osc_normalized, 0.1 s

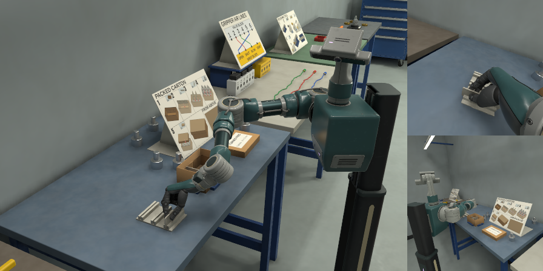R 612 201 46, 30 30 -91, 87 -47 13, 1, tips 15 38 125, 24 53 126, 6 55 126, -10 40 66, -21 39 60. Base. Camera 522 1349 878, -1 -90 -43, -100 1 0

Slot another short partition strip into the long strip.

[0.000, 0.000, 0.000, 0.000, 0.000, 0.000, 0.99, 0.000, 0.027, -0.004, -0.004, -0.032, -0.005, 0.001, 0.012, -0.004, 0.000, 0.000, 0.000, 0.000, 0.000, 0.000, 0.000, 0.000, 0.000]
